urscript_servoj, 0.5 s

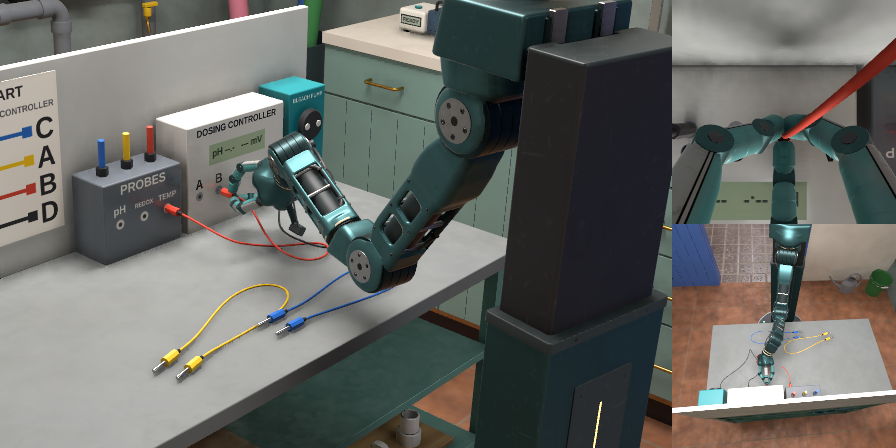R joints 0 27 93 -27 -79 -58, 700 -26 70, 85 17 -50, 7 90 43, 5, tips 0 -7 152, 6 4 152, -16 9 152. Torso joints 620. Base. Camera -918 1075 849, 71 -59 -39, -62 -78 4
servoj([0.0048, 0.4703, 1.6198, -0.4694, -1.3728, -1.0047])
rq_move(246)
set_thumb([0.000, -0.007, 0.152])
set_index([0.006, 0.004, 0.152])
set_middle([-0.016, 0.009, 0.152])
set_torso([0.620])
set_base([0.000, 0.000, 0.0000])

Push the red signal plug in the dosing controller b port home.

servoj([-0.0038, 0.5132, 1.5349, -0.4790, -1.3455, -0.9826])
rq_move(255)
set_thumb([0.000, 0.007, 0.145])
set_index([-0.011, -0.006, 0.141])
set_middle([0.001, -0.001, 0.143])
set_base([0.000, 0.000, 0.0002])
